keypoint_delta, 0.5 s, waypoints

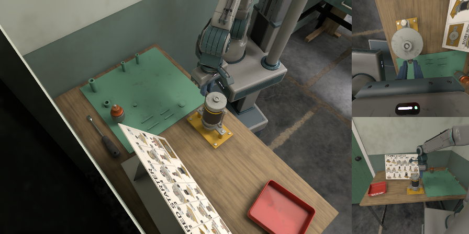R 114 727 549, 0 100 0, -81 0 -58, 15. Camera 910, 1 86 52, 100 -1 0

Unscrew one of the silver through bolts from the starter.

R500500501489500489511500509
